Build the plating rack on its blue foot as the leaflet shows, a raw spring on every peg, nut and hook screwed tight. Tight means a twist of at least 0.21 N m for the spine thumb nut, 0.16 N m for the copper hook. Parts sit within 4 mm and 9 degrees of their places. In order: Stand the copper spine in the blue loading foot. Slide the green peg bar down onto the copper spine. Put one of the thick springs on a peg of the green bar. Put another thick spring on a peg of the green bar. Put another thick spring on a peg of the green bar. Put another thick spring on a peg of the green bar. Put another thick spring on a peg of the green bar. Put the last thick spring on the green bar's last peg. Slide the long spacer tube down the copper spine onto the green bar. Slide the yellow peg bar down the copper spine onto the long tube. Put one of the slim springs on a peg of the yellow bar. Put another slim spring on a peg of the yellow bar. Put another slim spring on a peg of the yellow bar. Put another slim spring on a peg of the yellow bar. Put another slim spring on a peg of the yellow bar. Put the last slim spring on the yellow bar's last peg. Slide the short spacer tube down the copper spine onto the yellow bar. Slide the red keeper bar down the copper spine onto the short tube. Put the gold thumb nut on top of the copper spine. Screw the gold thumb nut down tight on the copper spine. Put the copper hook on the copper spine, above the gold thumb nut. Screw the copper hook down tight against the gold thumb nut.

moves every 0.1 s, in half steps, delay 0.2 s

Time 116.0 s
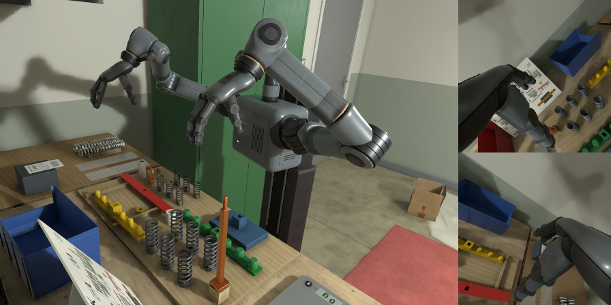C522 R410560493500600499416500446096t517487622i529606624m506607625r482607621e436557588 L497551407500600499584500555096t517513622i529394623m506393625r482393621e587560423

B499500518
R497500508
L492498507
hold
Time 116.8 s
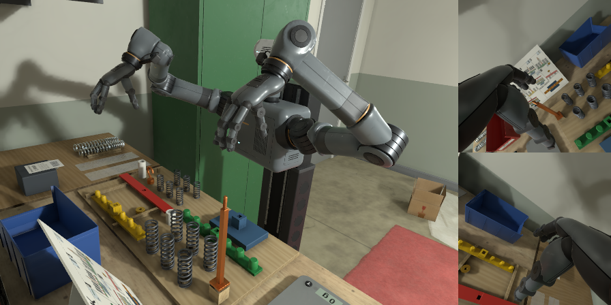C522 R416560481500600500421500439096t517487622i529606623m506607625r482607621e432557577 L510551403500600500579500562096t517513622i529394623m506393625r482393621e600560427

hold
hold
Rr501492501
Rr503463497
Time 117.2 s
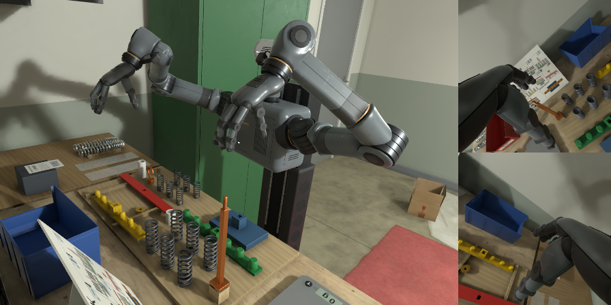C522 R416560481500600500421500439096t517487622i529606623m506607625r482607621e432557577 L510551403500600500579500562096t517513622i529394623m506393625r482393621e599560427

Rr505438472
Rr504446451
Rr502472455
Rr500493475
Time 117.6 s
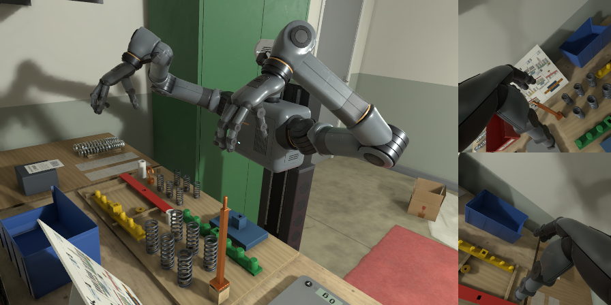C522 R416560481500600500421500439096t517487622i529606623m506607625r486555607e432557577 L510551402500600500579500561096t517513622i529394623m506393625r482393621e599560427

hold
Rr500500495
R512508487497500499500t500505502i499495501m500494500r500501496 L506510483503500501500
R531520464493498494500t500511502i499489501m500489500 L513526453506500504500
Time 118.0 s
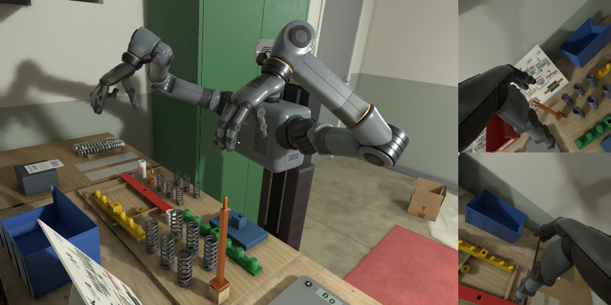C522 R416560481500600500421500439096t517487622i529606624m506607625r487539571e432557577 L510551402500600500579500562096t517513622i529394623m506393625r482393621e599560427

R546532444489498489500t500511502i499489501m500488500 L523542428509500507500
R556538432487498488500t500511500i499488500m500488500 L528550411512500508500
R561540428487498488500t500510500i499488500m500488500 L529554406511500511500
R560542426487498488500t500510500i499489500m500488500 L527554407511500511500
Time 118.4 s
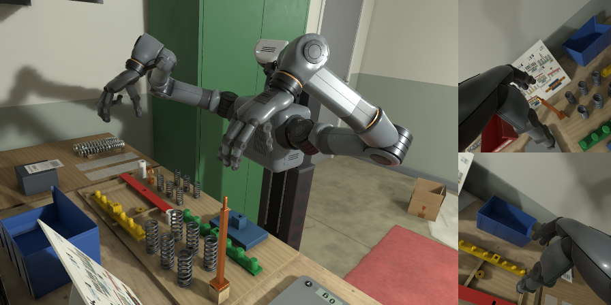C522 R424565472506600494421501438081t517498624i528595625m506596625r487540567e432559573 L513558392496600505579500561096t517513622i529394623m506393625r482393621e604561429

R560544426485498489500t500512500i499489500m500488500e502524458 L527554407512500508500
R559542428484498487500t500511500i500496500m500493500e504522462 L527552407512500508500
R560542430484496487500t500509500i500495500m500495500 L525550414509500507500
R561542428484496487500t500501500r500500499 L522544426507500508500
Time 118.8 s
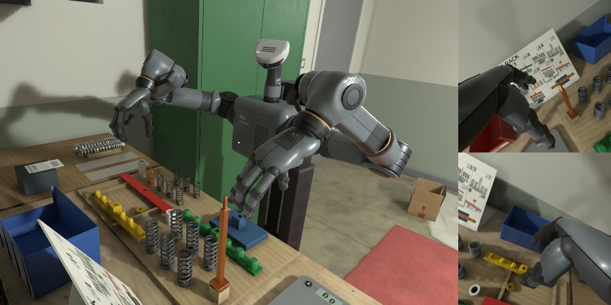C522 R438575455515598484423501437053t517511624i527580625m506581625r487540567e432564563 L519570371489598515579500561096t517513622i529394623m506393625r482393621e604568428

R561542428484498487500t500510499i499491499m500492499r500500497 L516530448506500504500
R559542428487498488500t500501500i500498500m500498500r500500499 L506512478
R560544430487498488500t500509498i500495499m500495499r500500499 L501500497
R560542430484498487500t500497500i500503500m500502500r500500502e521528455 L501496502498500501500
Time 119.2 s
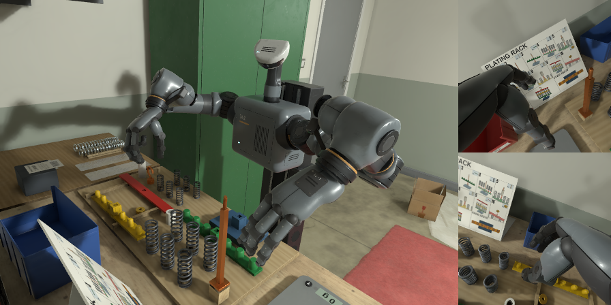C522 R452584439525593474424502435039t517519624i526574624m506575624r487540565e434571553 L524578357485597521579500561096t517513622i529394623m506393625r482393621e598574424

R562542429484498487500i500502500r500500501 L501498502
R561542428484498487500
R560544426484498487500
R560544426484498487500
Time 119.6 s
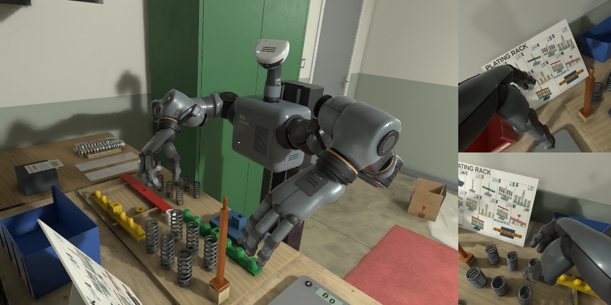C522 R466593423534587465426502433040t517519623i526575624m506575624r487540567e439577542 L524578357484597520580500561096t517513622i529394623m506393625r482393621e598574424

R559542428485498489500
R559542428483498490500e543528452
R559544428484498487500
R559544428484498487500
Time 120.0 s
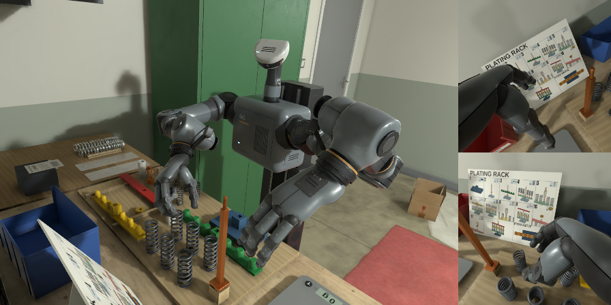C522 R480602406543579457427502431042t517518624i526576624m506576624r487540567e448585531 L524578357484597520580500561096t517513622i529394623m506393625r482393621e598574424

R555540432485500489500
R548534442487500490500
R534524460491500493500
R513510484
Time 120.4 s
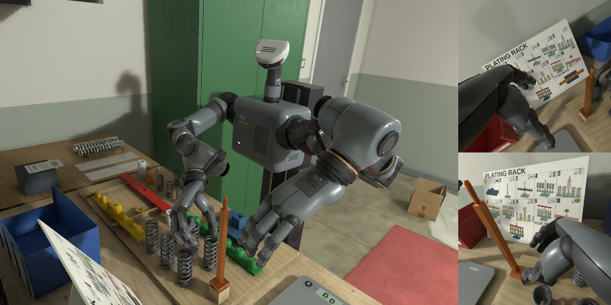C522 R493611391551570450429501430042t517517624i526576624m506576624r487540567e460592521 L524578357484597520580500561096t517513622i529394623m506393625r482393621e598574424

R499502498
hold
hold
hold
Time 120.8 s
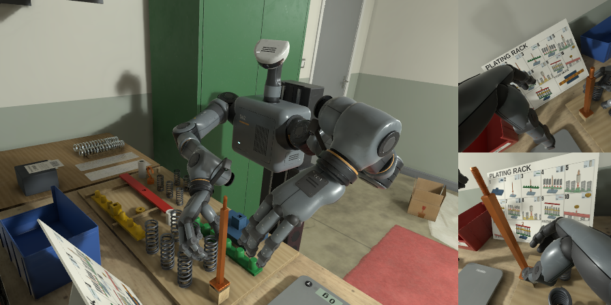C522 R497613387552567448429501430042t517517624i526576624m506576624r487540567e465594517 L524578357484597520580500561096t517513622i529394623m506393625r482393621e598574424

hold
L503500501
hold
hold
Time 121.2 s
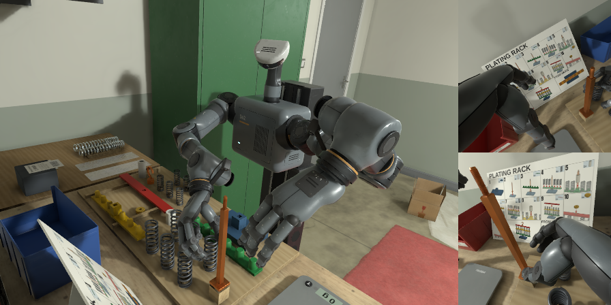C522 R497613387552567448429501430042t517517624i526576624m506576624r487540567e465594518 L524578357484597520580500561096t517513622i529394623m506393625r482393621e598574424

hold
R510508487t500506500i500496500m500496500e508482493
R521516476e520474481
R526516474i500496500m500496500e528476478
R525514477t500504500i500496500m500496500e528480480
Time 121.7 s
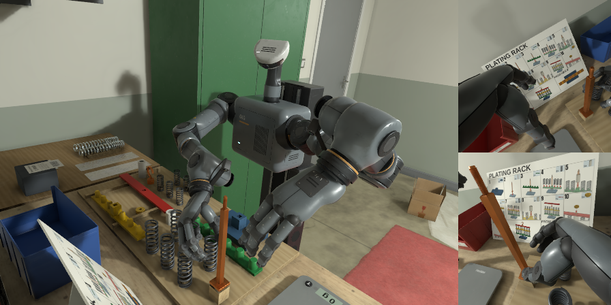C522 R497614386552567448429501430040t517518624i526575624m506575624r487540567e466593517 L524578357484597520580500561096t517513622i529394623m506393625r482393621e598574424

R514508486498500501500t500504500i500496500m500496500e517486489 L500498500
Ri500496500m500496500e505496496
Rt500504500i500496500m500496500
Rt500504500i500496500m500496500
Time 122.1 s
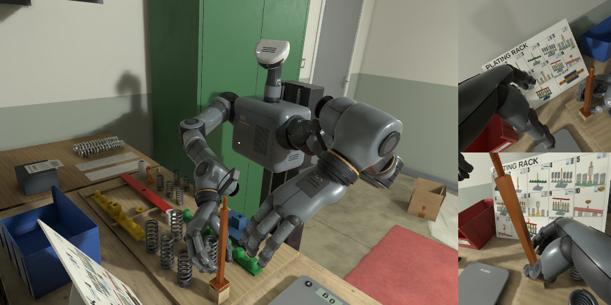C522 R502617382552567447429500430028t517525624i526570624m506569624r487540567e471588513 L524578357484597520580500561096t517513622i529394623m506393625r482393621e598574424

Rt500504500i500496500m500496500
Rt500504500i500496500m500496500
Rt500504500i500496500m500496500
Rt500504500i500495500m500496500
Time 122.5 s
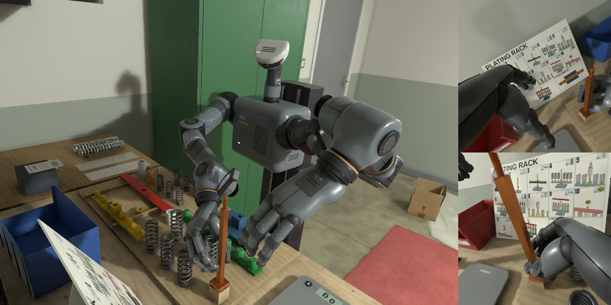C522 R502617382552567447429500430019t517529624i525565624m506565624r487540567e471588513 L524578357484597520580500561096t517513622i529394623m506393625r482393621e598574424

Rt500505500i500495500m500496500
Rt500505500i500495500m500496500
Rt499500500i500499500m500495500
Rt500507498i500497499m500498499
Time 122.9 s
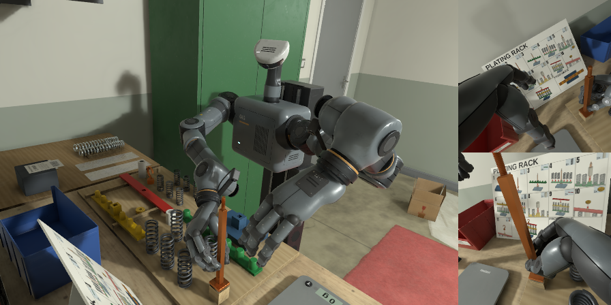C522 R502617382552567447429500430010t517533624i525560625m506560624r487540567e471588513 L524578357484597520580500561096t517513622i529394623m506393625r482393621e598574424

R500498500t502519493i499491496m500493496r500500498
R500488500t504530487i499486495m500489494r500500497
R500474500t504531486i499485494m500487493e495476498
R502452499i499484494m500486493r500500497e491448499
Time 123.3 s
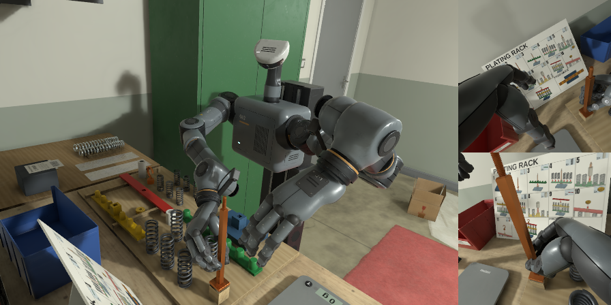C522 R502617382552567447429500430008t517534624i525558625m506558624r487540566e471588513 L524578357484597520580500561096t517513622i529394623m506393625r482393621e598574424

R501436508r500500497e483436500
R507440534e461450520
R512452562r500500497
R516468582
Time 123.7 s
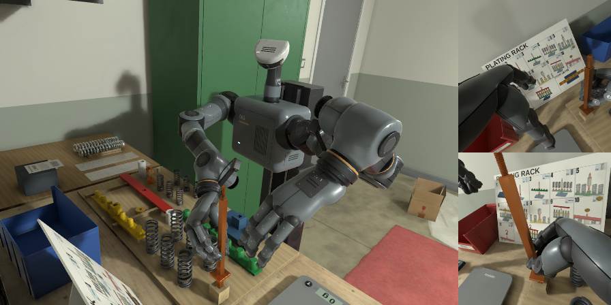C522 R502609382552567447429500430006t516536623i524558625m506558624r487540562e469579513 L524578357484597520580500561096t517513622i529394623m506393625r482393621e598574424

R518482592
R520486596t506529487r500501498
R521486595
R523486594
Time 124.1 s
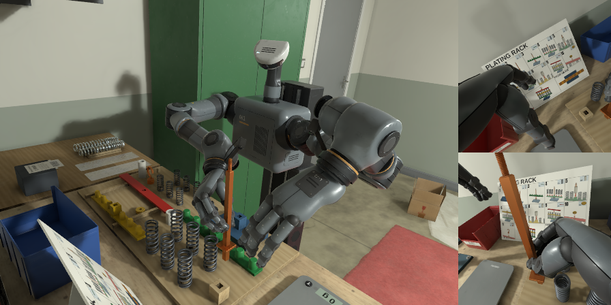C522 R505602398552567447428500430006t516536623i524558625m506558624r487540559e455577522 L524578357484597520580500561096t517513622i529394623m506393625r482393621e598574424

R521486593i499484493r500501499
R521486593
R521488593
R521488593e472500544
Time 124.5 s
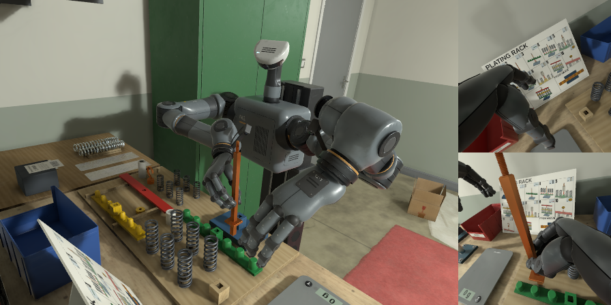C522 R509599419552567447428500430006t517536623i524558625m506558624r487541558e445578533 L524578357484597520580500561096t517513622i529394623m506393625r482393621e598574424

R521488589500500500500e478496537
R516502565e486504525
R510518539e490512519
R503514518
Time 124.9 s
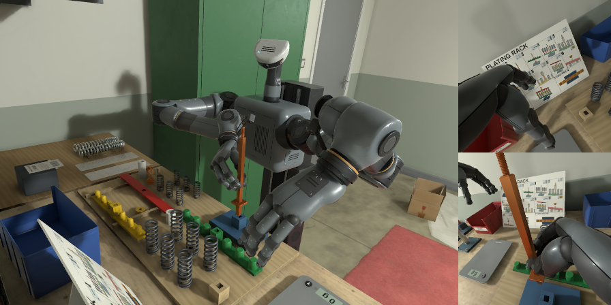C522 R513597439552567446428500431006t517536623i524558625m506558624r487542557e439579542 L524577357484597520580500561096t517513622i529394623m506393625r482393621e598574424

hold
hold
hold
hold
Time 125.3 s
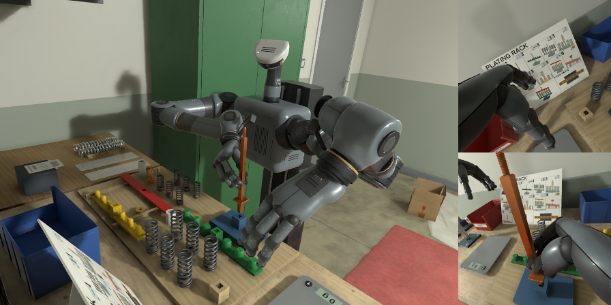C522 R514600444552567447428500430006t517536623i524558625m506558624r487542557e438580545 L524578357484597520580500561096t517513622i529394623m506393625r482393621e598574424

R500498500
R500500500
R503504501499502503500
R504508505497504503500
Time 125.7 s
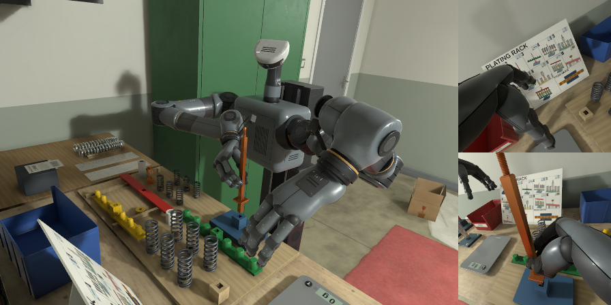C522 R515600444552567447428500430006t517536623i524558625m506558624r487542557e438580544 L524578357484597520580500561096t517513622i529394623m506393625r482393621e598574424

R504508505497506503500
R502508504499504503500
R501508502499502503500
R501510502
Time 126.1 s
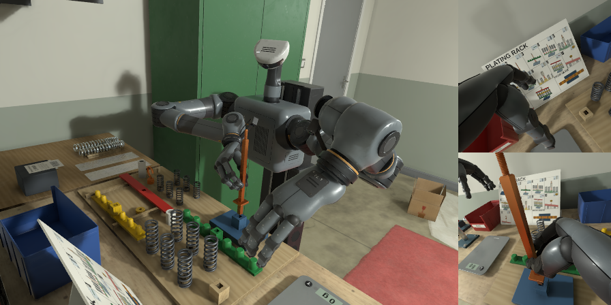C522 R515601444549567444426497432006t517536623i524558625m506558624r487542557e438582543 L524578357484597520580500561096t517513622i529394623m506393625r482393621e598574424

R501510502
R501508502
R501508502
hold
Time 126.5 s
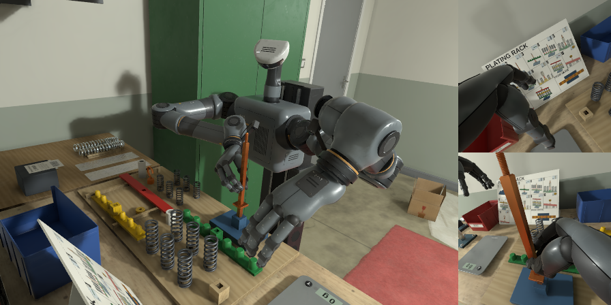C522 R515604444548567444426496433006t517536623i524558625m506558624r487542557e439583543 L524578357484597520580500561096t517513622i529394623m506393625r482393621e598574424

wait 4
R501498502
hold
hold
R501514502500510500500
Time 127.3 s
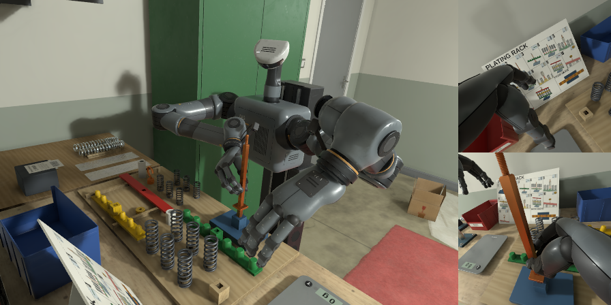C522 R515605445548567444426496433006t517536623i524558625m506558624r487542557e439584543 L524578357484597520580500561096t517513622i529394623m506393625r482393621e598574424

R502530504500518500500e512518482
R502532504500514500500e510518487
R501528502t507529487r500501499e505512496
R501516502e502506499
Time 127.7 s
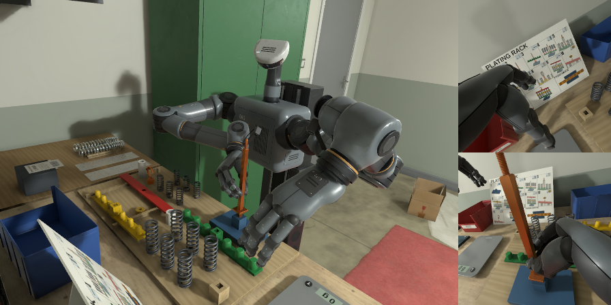C522 R515609445543567440421496439006t517536623i524558625m506558624r487542557e440586541 L524578357484597520580500561096t517513622i529394623m506393625r482393621e598574424

hold
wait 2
Rt503515495i499492497m500492497
Rt500499500i500499500m500499500
Ri500501500m500501500
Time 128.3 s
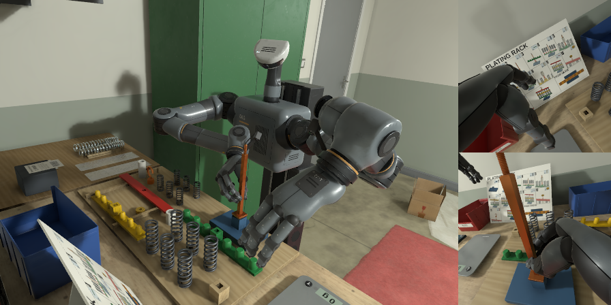C522 R515612445542567440420496440006t517536623i524558625m506558624r486543556e441588541 L524578357484597520580500561096t517513622i529394623m506393625r482393621e598574424

Rt500499500i500501500m500501500
Rt500499499i500502499m500502499
R501496502t500498500i500502500m500502500
R493476509501500502500t500492500i501509500m500508499r500499504
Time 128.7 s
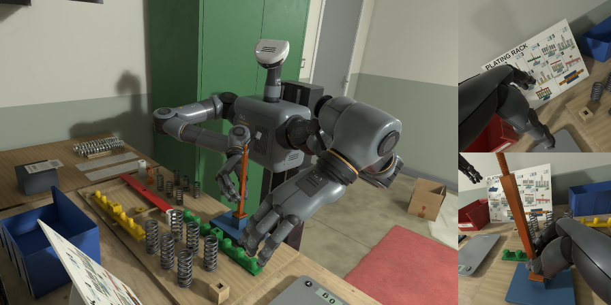C522 R515612445542567440420496440010t517533624i525560625m506561625r486543556e441588541 L524578357484597520580500561096t517513622i529394623m506393625r482393621e598574424

R480462521503498503500t500487501i501514500m500514500r500497506
R456484531511494506500t500483500i502516500m500517500r500497507e473468545
R437514532517492510500t500487500i501512500r500499505e471472557
R437538500517492510500r500500504e483484537
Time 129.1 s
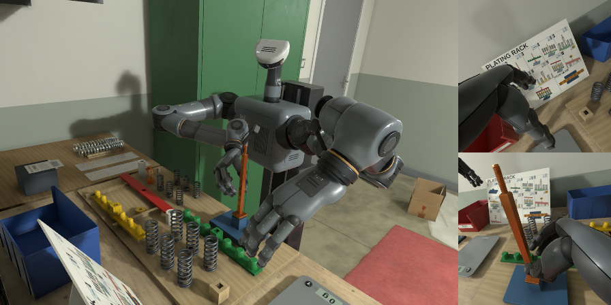C522 R512607448542569442421496439031t517524624i526571625m506571625r487541561e439585543 L524578357484597520580500561096t517513622i529394623m506393625r482393621e598574424

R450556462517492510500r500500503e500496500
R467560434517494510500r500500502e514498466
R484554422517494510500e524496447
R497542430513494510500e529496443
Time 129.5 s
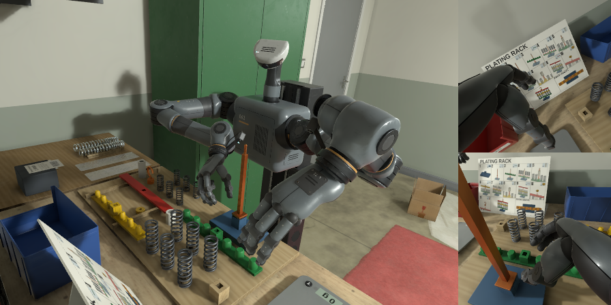C522 R500617445539580454425498434050t517514624i527580625m506580625r487540566e435582550 L524577358484597520580500561096t517513622i529394623m506393625r482393621e598574424

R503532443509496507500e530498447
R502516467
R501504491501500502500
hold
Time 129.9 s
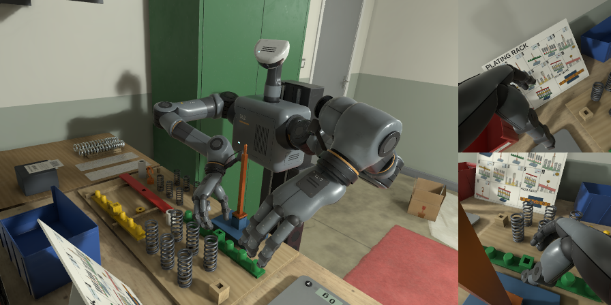C522 R499626431536586463428500431050t517514624i527580625m506580625r487540566e441581538 L524578357484597520579500561096t517513622i529394623m506393625r482393621e598574424

hold
R501482497504500490500
R501470493508500477500
R505478487511502474500
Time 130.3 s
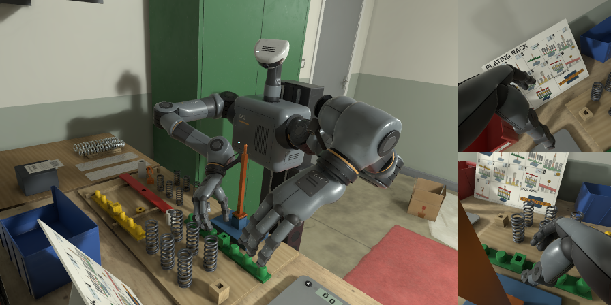C522 R499626431536586464428501431050t517514624i527580625m506580625r487540566e442581537 L524578357484597520580500561096t517513622i529394623m506393625r482393621e598574424

R510498481511502474500
R515516474511500474500
R517526474510500477500e515512479
R510516483505502487500e510508487
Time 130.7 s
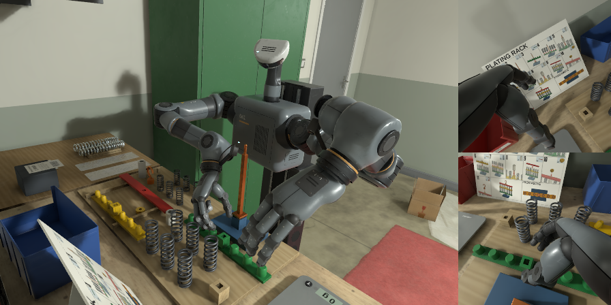C522 R501623428552580470429521432050t517514624i527580625m506580625r487540566e443581537 L524577357484597520580500561096t517513622i529394623m506393625r482393621e598574424

Re503502497
hold
hold
hold
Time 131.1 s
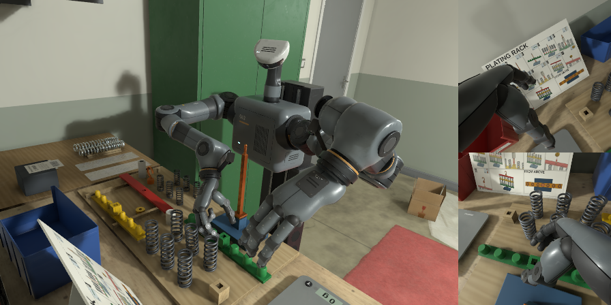C522 R503626425559576473431530434050t517514624i527580625m506580625r487540566e445583534 L524578357484597520580500561096t517513622i529394623m506393625r482393621e598574424

hold
R501518497t500505500i500495500m500495500
R500536500498498501500
R500542500t500505500i500495500m500495500
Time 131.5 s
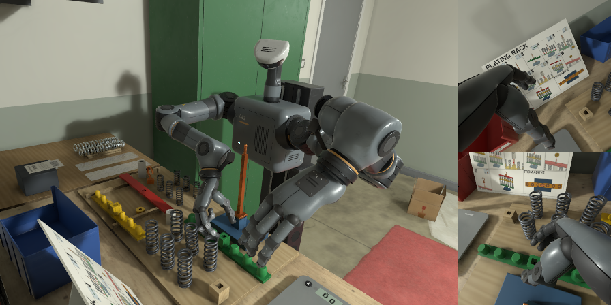C522 R503626425558576473431529434050t517514624i527580625m506580625r487540566e445582534 L524578357484597520580500561096t517513622i529394623m506393625r482393621e598574424

R500538500t500504500i499495500m500495500
R500522500t500504500i499494500m500495500
R498510501t500504500i499494500m500495500
Rt500504500i499494500m500495500
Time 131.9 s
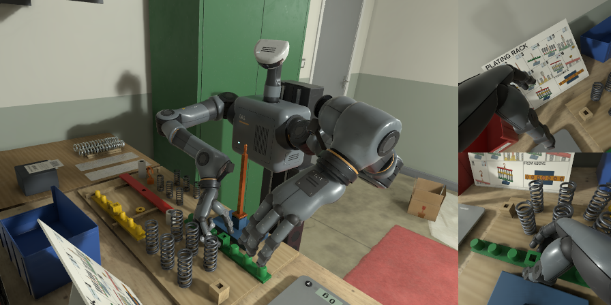C522 R503634425559576473432529433037t517520624i526573625m506573625r487540566e445587534 L524578357484597520580500561096t517513622i529394623m506393625r482393621e598574424

Rt500504500i499494500m500499500
Rt500504500i499494500m500500499
Rt500499500i499494500
Rt500505499i500497499m500496499
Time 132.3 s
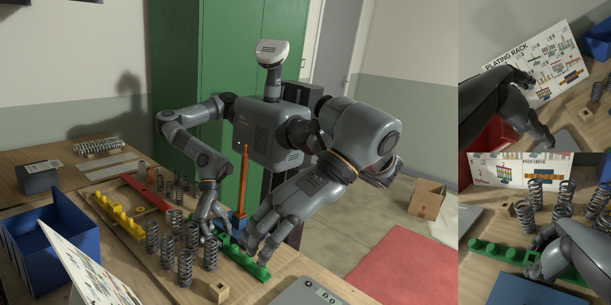C522 R503635425558576473432529433028t517523624i525566625m506570625r487540566e445588534 L524578357484597520580500561096t517513622i529394623m506393625r482393621e598574424

Rt501518496i499491497m500491498r500500498
Rt503530490i499487495m500486496r500500497
Rt504533488i499485494m500484494
R500498500i499483494m500482493r500500497
R502488499t503530489r500500497
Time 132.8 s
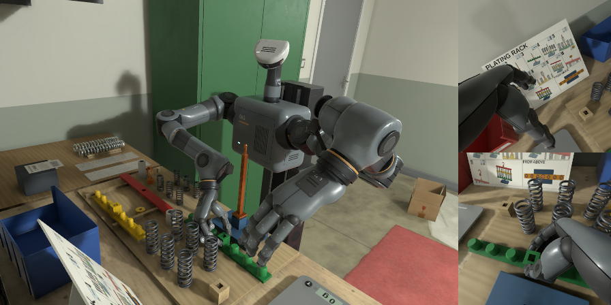C522 R503635425558576473431528433025t517525624i525563625m506570625r487540565e445588534 L524578357484597520580500561096t517513622i529394623m506393625r482393621e598574424

R503474501
R501450502i498481493m500485494r500500497e496470500
R500430504e494458500
R501410508e493452503
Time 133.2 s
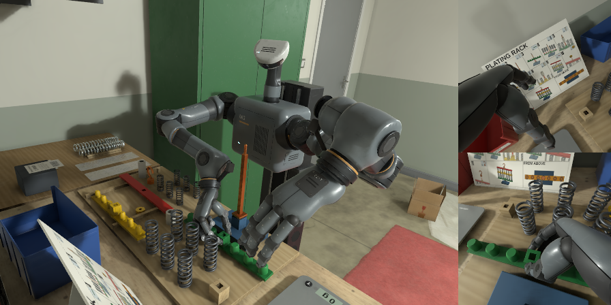C522 R503633425558577473431529433022t516528623i525564625m506567624r487540561e445587534 L524578357484597520580500561096t517513622i529394623m506393625r482393621e598574424

R503402512r500501498e493452505
R503398514e496450506
R503400514500502500500e498450505
R505400513r500501499e503450501
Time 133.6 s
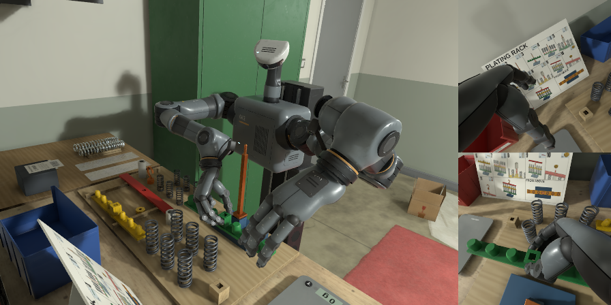C522 R503615426558576473431529433022t516527623i525564625m506567624r487540559e444577534 L524578357484597520580500561096t517513622i529394623m506393625r482393621e598574424

R505400513
R503402514
R503400514
R503400514
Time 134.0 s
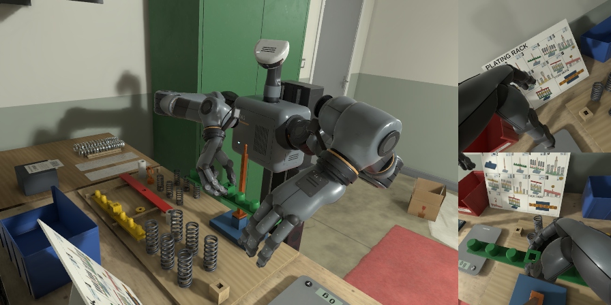C522 R504594429558576472431529434022t516527623i525564625m506567624r487542557e444567535 L524578357484597520580500561096t517513622i529394623m506393625r482393621e598574424

R503400514e513448501
R507402517502502499500
R514406523
R530428537
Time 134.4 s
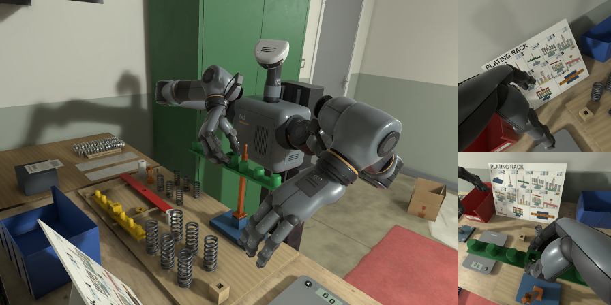C522 R505572432558577472431529434022t516527623i525564625m506567624r487542557e446557536 L524578357484597520580500561096t517513622i529394623m506393625r482393621e598574424

R544456551
R540490544
R525514529
R510516513
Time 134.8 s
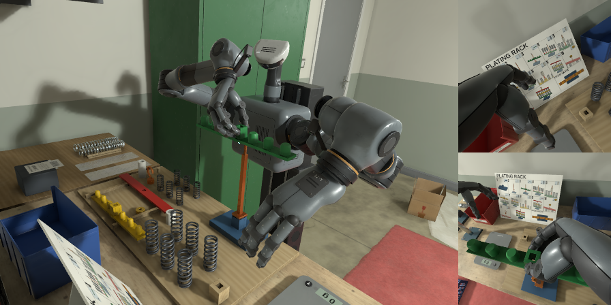C522 R511557440558576472430529435022t516527623i525564625m506567624r487542557e448549537 L524578357484597520580500561096t517513622i529394623m506393625r482393621e598574424

hold
R500500500500500500500
hold
hold
